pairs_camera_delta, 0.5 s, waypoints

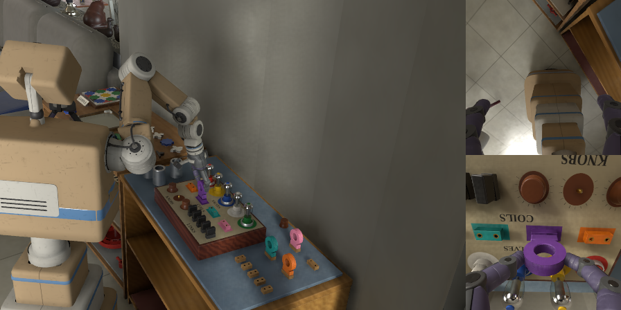R -108 106 1833, 14 82 56, -48 -44 76, 42, tips 0 -28 146, 0 30 146. L -611 -75 1864, -6 89 46, 100 8 -2, 126, tips 0 75 146, 0 -74 147. Base. Camera 1079, 6 -89 -46

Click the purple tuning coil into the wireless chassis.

R: position x=-3 y=+17 z=+9 rotation rx=-0.1 ry=+0.0 rz=+0.0 grip=-15 thumb thumb_x=+0 thumb_y=+31 thumb_z=-13 index index_x=+0 index_y=-45 index_z=-21 | L: position x=-2 y=+0 z=-1 rotation rx=+0.0 ry=+0.0 rz=-0.1 | base forward=+0 left=+0 turn_left=+0.0
